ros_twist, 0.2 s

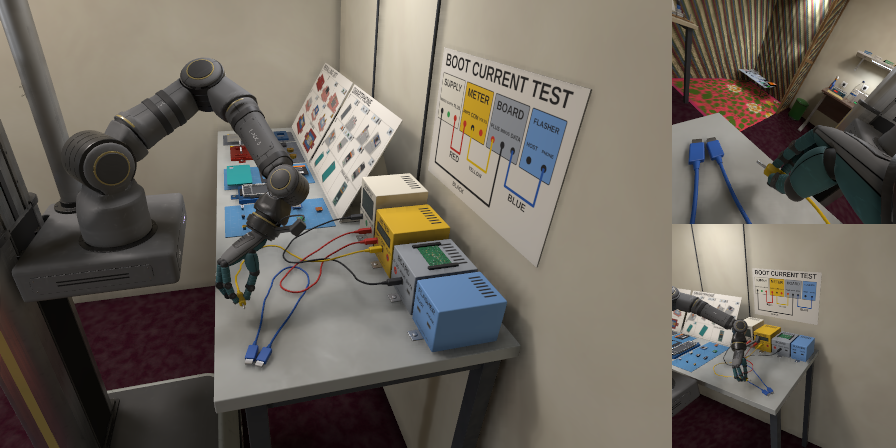R 295 -227 53, -2 -32 -95, -99 -14 6, 7, tips 14 30 104, 18 49 106, 4 50 105. Base. Camera 307 -847 541, 22 84 -49, 97 -24 2

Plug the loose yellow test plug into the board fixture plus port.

twist: {linear: {x: 0.139, y: 0.016, z: 0.080}, angular: {x: -0.01, y: 0.01, z: 0.98}}
gripper: {position: 0.000}
thumb: {thumb_x: 0.000, thumb_y: 0.000, thumb_z: 0.000}
index: {index_x: 0.000, index_y: 0.000, index_z: 0.000}
middle: {middle_x: 0.000, middle_y: 0.000, middle_z: 0.000}
cmd_vel: {linear: {x: 0.000, y: 0.000}, angular: {z: 0.00}}
